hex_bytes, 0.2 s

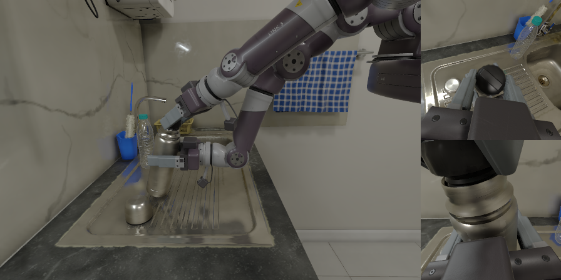R -157 223 608, -100 -4 1, 2 -16 99, 70. L -98 129 589, -71 56 43, 52 1 86, 48. Camera 364, -1 30 95, 100 3 0

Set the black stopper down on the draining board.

8008008008008008005CE80C7FE7F880080080097B
